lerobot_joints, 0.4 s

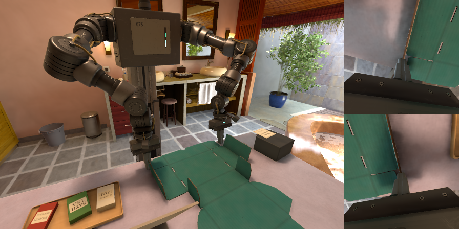R joints 73 23 -119 91 -50 -26 -24, 492 -189 15, 17 0 -99, -1 -100 0, 0. L joints 73 25 -119 91 -49 -25 -27, 496 205 15, 17 0 -98, 0 -100 0, 0. Torso joints 869. Base. Camera 983 -332 455, -82 43 -39, 47 88 -1
{"right_j1.pos": 72.6, "right_j2.pos": 22.7, "right_j3.pos": -118.8, "right_j4.pos": 91.1, "right_j5.pos": -50.3, "right_j6.pos": -25.7, "right_j7.pos": -23.9, "right_grip.pos": 0, "left_j1.pos": 73.0, "left_j2.pos": 24.6, "left_j3.pos": -119.4, "left_j4.pos": 91.0, "left_j5.pos": -48.9, "left_j6.pos": -25.1, "left_j7.pos": -26.7, "left_grip.pos": 0, "t1.pos": 868.6, "forward.pos": 0.0, "left.pos": 0.0, "turn_left.pos": 0.0}

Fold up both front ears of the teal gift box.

{"right_j1.pos": 72.7, "right_j2.pos": 20.8, "right_j3.pos": -119.7, "right_j4.pos": 89.9, "right_j5.pos": -49.8, "right_j6.pos": -25.2, "right_j7.pos": -22.8, "right_grip.pos": 0, "left_j1.pos": 72.4, "left_j2.pos": 23.2, "left_j3.pos": -119.1, "left_j4.pos": 90.0, "left_j5.pos": -49.1, "left_j6.pos": -25.2, "left_j7.pos": -26.1, "left_grip.pos": 0, "t1.pos": 869.4, "forward.pos": -0.1, "left.pos": 0.0, "turn_left.pos": 0.0}
